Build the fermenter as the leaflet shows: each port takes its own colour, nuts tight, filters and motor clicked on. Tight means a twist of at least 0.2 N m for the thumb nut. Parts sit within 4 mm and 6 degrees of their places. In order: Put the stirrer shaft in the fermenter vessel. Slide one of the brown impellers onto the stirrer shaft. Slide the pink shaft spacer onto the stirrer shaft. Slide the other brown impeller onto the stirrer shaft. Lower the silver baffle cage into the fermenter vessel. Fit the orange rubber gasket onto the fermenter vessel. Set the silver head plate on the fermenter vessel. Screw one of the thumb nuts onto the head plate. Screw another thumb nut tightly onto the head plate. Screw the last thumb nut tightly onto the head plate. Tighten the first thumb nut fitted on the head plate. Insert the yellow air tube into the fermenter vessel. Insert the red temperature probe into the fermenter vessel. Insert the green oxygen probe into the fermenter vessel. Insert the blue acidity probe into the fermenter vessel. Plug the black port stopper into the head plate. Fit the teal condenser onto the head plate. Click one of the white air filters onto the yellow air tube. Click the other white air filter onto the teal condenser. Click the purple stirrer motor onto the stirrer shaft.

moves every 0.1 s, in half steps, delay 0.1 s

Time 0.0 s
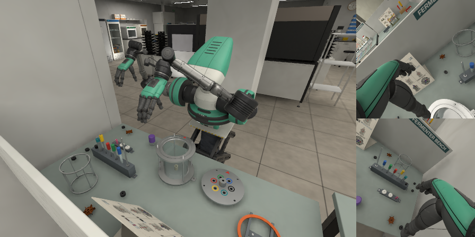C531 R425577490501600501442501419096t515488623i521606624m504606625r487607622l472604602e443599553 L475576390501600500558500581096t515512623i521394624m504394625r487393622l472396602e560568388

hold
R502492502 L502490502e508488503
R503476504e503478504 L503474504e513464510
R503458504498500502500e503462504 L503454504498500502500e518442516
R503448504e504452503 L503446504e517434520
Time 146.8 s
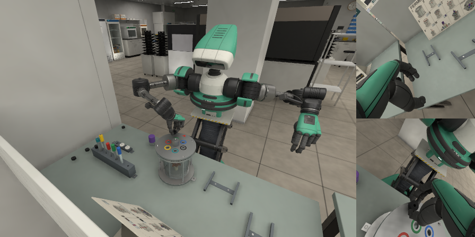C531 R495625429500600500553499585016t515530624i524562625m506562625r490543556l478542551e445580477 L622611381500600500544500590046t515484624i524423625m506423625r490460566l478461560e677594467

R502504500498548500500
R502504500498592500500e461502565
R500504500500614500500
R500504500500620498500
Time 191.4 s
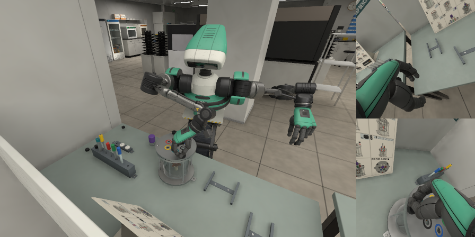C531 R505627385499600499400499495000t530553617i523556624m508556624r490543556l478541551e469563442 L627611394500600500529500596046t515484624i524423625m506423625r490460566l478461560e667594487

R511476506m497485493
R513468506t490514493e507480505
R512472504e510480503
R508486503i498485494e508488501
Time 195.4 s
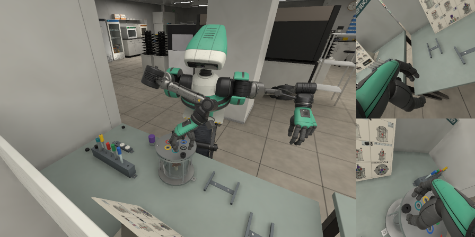C531 R506616386500600499400500494041t515519624i524575625m507575625r490540566l478540559e470554445 L627611394500600500529500596046t515484624i524423625m506423625r490460566l478461560e667594487

R445466519500494500500
R420470526500486500500e433464550
R401470533502480500500e420458568
R390472540502478500500e409472579
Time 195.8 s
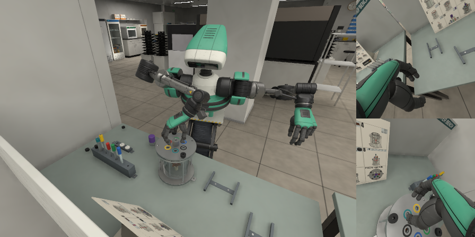C531 R495610389500600499401500489041t515519624i524575625m507575625r490540566l478540559e461548452 L627611394500600500529500596046t515484624i524423625m506423625r490460566l478461560e667594487

R385476543500476500500e402492586
R383484543500476502500e405506592
R381490543500476502500e413518597
R383494543502476500500
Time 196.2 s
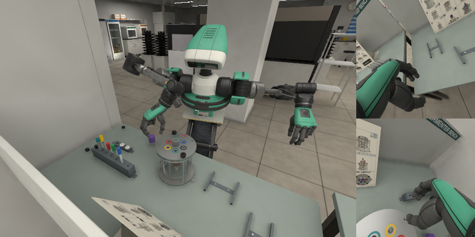C531 R471605398500600499404500472041t515519624i524575625m507575625r490540566l478540559e440546470 L627611394500600500529500596046t515484624i524423625m506423625r490460566l478461560e667594487

R383496543502476500500
R383502543500478502500
R383508543500478502500
R383516545500478502500
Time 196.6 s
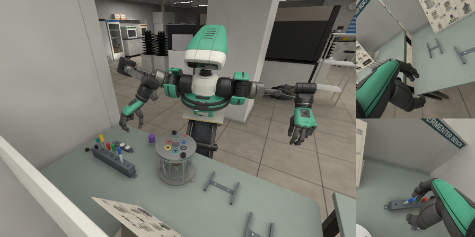C531 R446604407500600500410500455041t515519624i524575625m507575625r490540566l478540559e424555492 L627611394500600500529500596046t515484624i524423625m506423625r490460566l478461560e667595487

R385520545500476502500
R387524546500476502500
R387530546502476502500
R389536546502478502500
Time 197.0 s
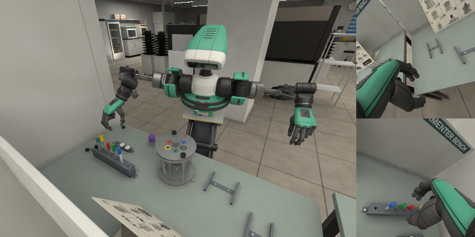C531 R422609416500600499420500440041t515519624i524575625m507575625r490540566l478540559e417572513 L627611394500600500529500596046t515484624i524423625m506423625r490460566l478461560e667595487

R389540544500478500500
R391544544500476500500
R395550545500476502500
R399556545500476502500
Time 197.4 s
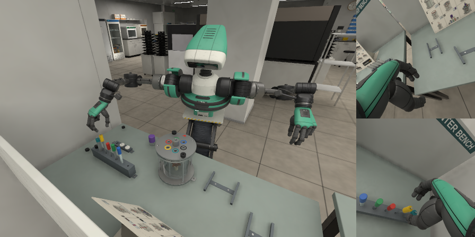C531 R398617426501600500431501427041t515519624i524575625m507575625r490540566l478540559e418586527 L627611394500600500529500596046t515484624i524423625m506423625r490460566l478461560e667595487

R401562545500476502500
R405566544500476502500
R410572543500476502500e507516511
R414576541500476500500e500504498
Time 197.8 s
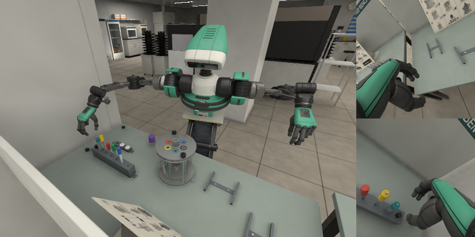C531 R377630435500600500445500416041t515519624i524575625m507575625r490540566l478540559e421591534 L627611394500600500529500596046t515484624i524423625m506423625r490460566l478461560e667595487

R420582538500476500500e494484487
R431582535500476502500e489474478
R446574529500478502500e488478470
R461560519500480502500e489482464
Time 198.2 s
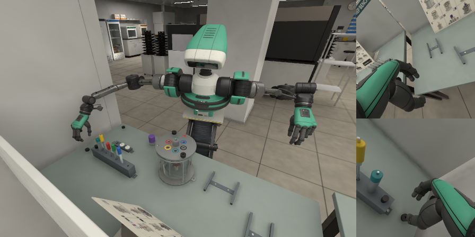C531 R360647443501600500461501408041t515519624i524575625m507575625r490540566l478540559e419589531 L627611394500600500529500596046t515484624i524423625m506423625r490460566l478461560e667594487

R479544509500486502500
R492532503
R498518502500498502500
hold
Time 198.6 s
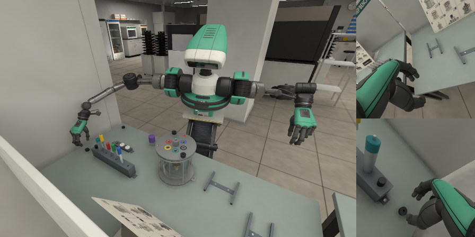C531 R355658446500600500470500404041t515519624i524575625m507575625r490540566l478540559e418586525 L627611394500600500529500596046t515484624i524423625m506423625r490460566l478461560e667594487

hold
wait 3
R502500498
hold
hold
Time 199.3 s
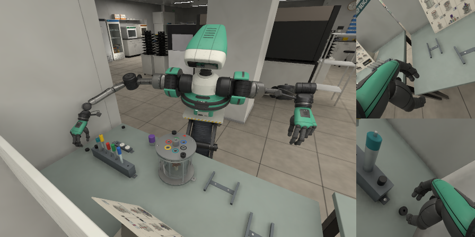C531 R355658446499600500471500404041t515519624i524575625m507575625r490540566l478540559e418586525 L627611394500600500529500596046t515484624i524423625m506423625r490460566l478461560e667594487

R500516502
R499536504
R497548504
R497550504
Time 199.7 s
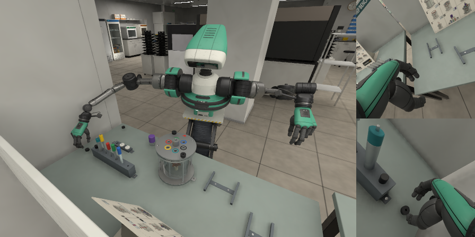C531 R355662446499600500471500404041t515519624i524575625m507575625r490540566l478540559e417586524 L627611394500600500529500596046t515484624i524423625m506423625r490460566l478461560e667594487

R498546502
R500536500
R500520500e501508490
R500506502500500500500e500508500
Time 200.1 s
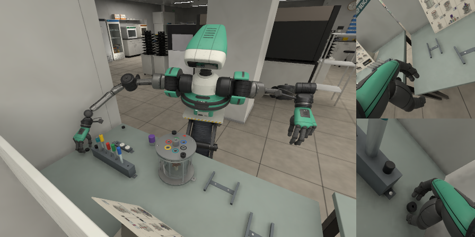C531 R355672447500600500471500404041t515519624i524575625m507575625r490540566l478540559e417586519 L627611394500600500529500596046t515484624i524423625m506423625r490460566l478461560e667594487

hold
hold
Rt500504500i500498500m500497500
Rt500510500i500492500m500491500
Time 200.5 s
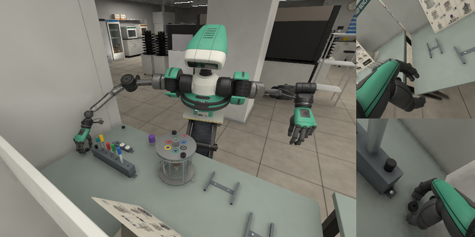C531 R354672447500600500471500404041t515519624i524575625m507575625r490540566l478540559e417587519 L627611394500600500529500596046t515484624i524423625m506423625r490460566l478461560e667594487

Rt500513500i500489500m500488500
Ri500489500m500489500
Rt500504500i500496500m500494500
Rt500500499i500498500m500498499
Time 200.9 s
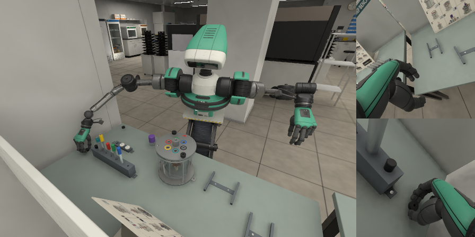C531 R354672447500600500471500404020t515529625i524565625m507565626r490540566l478540559e417587519 L627611394500600500529500596046t515484624i524423625m506423625r490460566l478461560e667594487

Rt501510497i499497499m499495497r500500499l501500499
Rt502519494i499493498m499491496r500500497l501500497
Rt502523492i498491497m499489495
Rm500488495r500500497
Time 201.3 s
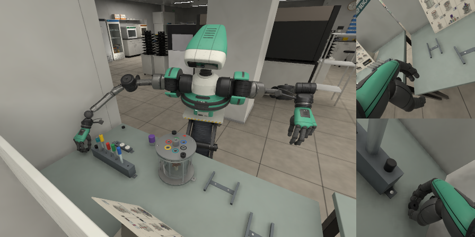C531 R354673447500600500471500404018t515531624i524563625m506564625r490540565l479540558e417587519 L627611394500600500529500596046t515484624i524423625m506423625r490460566l478461560e667594487

Rt501514496i499494498m500491497r500500497l501500498
Rl501501498
Rt500514496r500500497l500500498
R500496498t500513496r500500497l500500498
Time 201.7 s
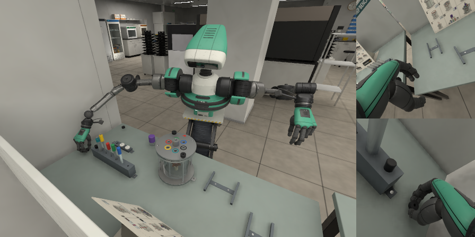C531 R354672447500600500471500404017t515531624i524562625m506564626r490540561l479540555e417587519 L627611394500600500529500596046t515484624i524423625m506423625r490460566l478461560e667594487

R502482498500496500500i499495499m500492497l500500498
R504466497500492500500t500512496i499496499r500501498l500501498
R510450483500486500500r500501498l500501498
R520440468500478500500t500512497
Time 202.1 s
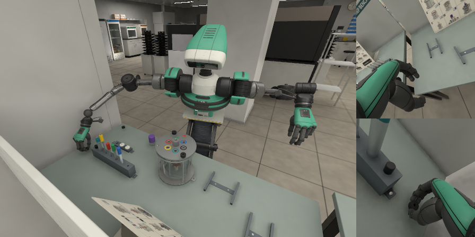C531 R355669447499600500473500404017t515531624i523562625m507564626r490540558l479540553e417587520 L627611394500600500529500596046t515484624i524423625m506423625r490460566l478461560e667594487

R530426454500470500500
R540416443500466498500r499501499l500501499
R551412438500466498500t500514495i499494498
R556412439500466500500t500516495m499491496r500502499
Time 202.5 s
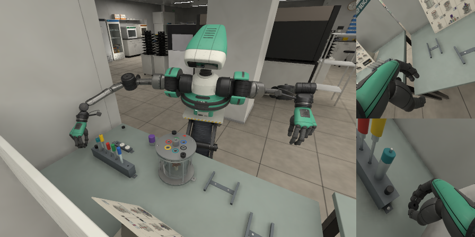C531 R361654438500600500493500400017t515531624i523562625m507564626r490541557l478541551e417585519 L627611394500600500529500596046t515484624i524423625m506423625r490460566l478461560e667594487

R562414440500464500500t500517495i499493498m499490496
R568416440500462500500t500517495
R574420443502462500500
R579424448500462498500r499501500
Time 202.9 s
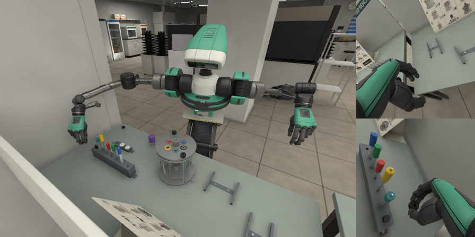C531 R374636425499600500520500402017t515531624i523562625m506564625r490542556l478542551e416582514 L627611394500600500529500596046t515484624i524423625m506423625r490460566l478461560e667594487

R587432451500462498500
R595438456500460500500t500516495i499494498
R602444461500458500500t500513496i500496499m500492497
R606450463500458498500t500514496i499495499m500491497
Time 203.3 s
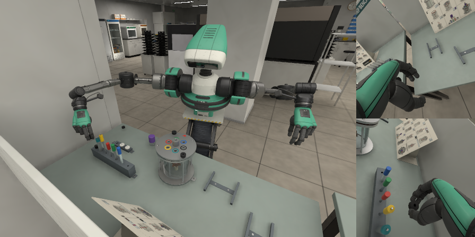C531 R392621414499600500547500412017t515531624i523562625m506564625r490543556l478542551e416578508 L627611394500600500529500596046t515484624i524423625m506423625r490460566l478461560e667594487

R609458468502458498500t500515495i499495498e502480468
R615468473502460500500i499494498e504480470
R618474477500460500500t500512496i500495498e506484473
R619482483500460498500t500511497i500496499m500492497e506488471
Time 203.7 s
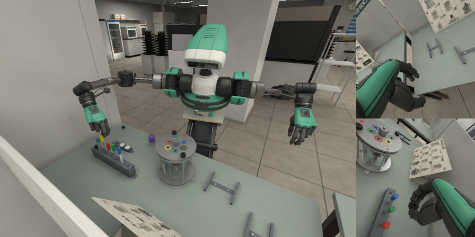C531 R415612407499600500571501430017t514531624i523562625m506564626r490543556l478542551e417574502 L627611394500600500529500596046t515484624i524423625m506423625r490460566l478461560e667594487

R619488487500460498500t500513496m500491496e506490469
R621496488500462498500t500513497e509490465
R622502490500462498500t500511497i499497499m500492497e509490461
R620506494500462500500t500513497i499496499e512492457
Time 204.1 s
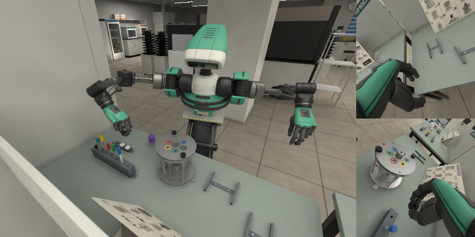C531 R441610405499600500589501454017t514531624i524562625m507564626r490543556l478542551e418572495 L627611394500600500529500596046t515484624i524423625m506423625r490460566l478461560e667594487

R617512497500462500500t500512497i499497499e514494455
R613516499500462500500t500511497e516496452
R595518498500464498500e519494450
R571520499500470498500t500509497m499493497
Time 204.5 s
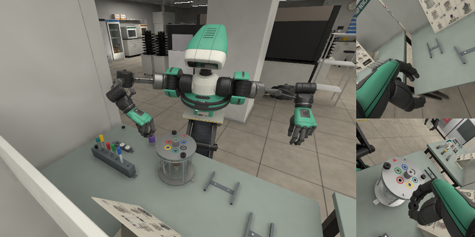C531 R466612404499600500598501480017t514531624i524562625m507564626r490543556l478542551e421570485 L627611394500600500529500596046t515484624i524423625m506423625r490460566l478461560e667594487

R540524499500480498500t500511497
R516524500500490498500t500509497i500498499
R500514500498496500500t500511497i500497499
Rm500493497
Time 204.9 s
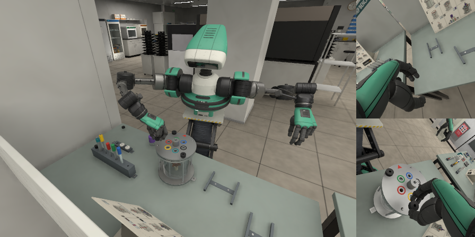C531 R476617404500600500600500496018t514530624i524562625m506564626r490543556l478542551e424571479 L627611394500600500529500596046t515484624i524423625m506423625r490460566l478461560e667594487

R500500500500500500500t501513496i499496499m500492497
hold
R500502502
R497514506
